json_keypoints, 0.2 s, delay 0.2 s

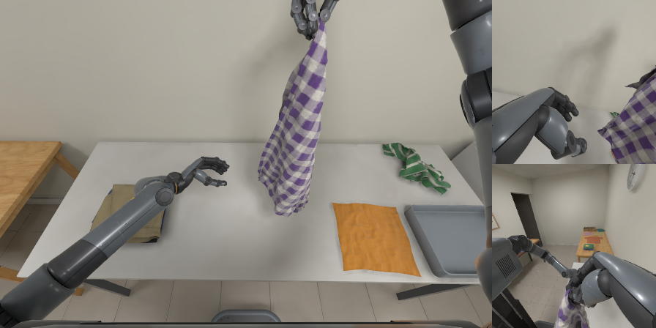R 531 -116 1545, -64 9 -76, 12 99 1, 0, tips 14 43 123, 24 50 125, 6 53 126, -13 48 121. L 529 74 1116, 0 -90 -44, -100 0 0, 43, tips 17 -17 124, 26 -76 125, 6 -77 125, -15 -77 121. Base. Head 0 52. Camera 126 0 1683, 62 0 -78, 0 -100 0
{"right": {"points": [608.5, -126.5, 1636.0, 530.2, -126.1, 1544.5, 532.7, -106.3, 1544.7], "thumb": [14.0, 42.8, 123.4], "index": [23.7, 50.3, 124.9], "middle": [5.6, 52.8, 126.2], "ring": [-12.6, 47.7, 121.1]}, "left": {"points": [529.2, 182.1, 1169.0, 497.1, 74.4, 1116.4, 560.2, 74.1, 1116.3], "thumb": [16.8, -16.9, 123.7], "index": [26.2, -76.4, 125.1], "middle": [5.6, -76.6, 125.1], "ring": [-15.3, -76.8, 121.1]}, "base": [0.0, 0.0, 0.000], "head": [-0.001, 0.902]}

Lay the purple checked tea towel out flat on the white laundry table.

{"right": {"points": [608.0, -118.6, 1637.5, 530.6, -126.5, 1545.6, 530.9, -106.5, 1545.8], "thumb": [20.7, 71.9, 109.9], "index": [22.0, 32.4, 116.7], "middle": [5.6, 40.4, 120.0], "ring": [-13.0, 47.9, 121.1]}, "left": {"points": [520.9, 179.8, 1174.5, 489.2, 72.0, 1122.1, 551.3, 71.7, 1121.9], "thumb": [16.8, -17.8, 123.7], "index": [26.4, -77.0, 125.0], "middle": [5.6, -76.5, 125.1], "ring": [-15.3, -76.7, 121.1]}, "head": [-0.003, 0.902]}
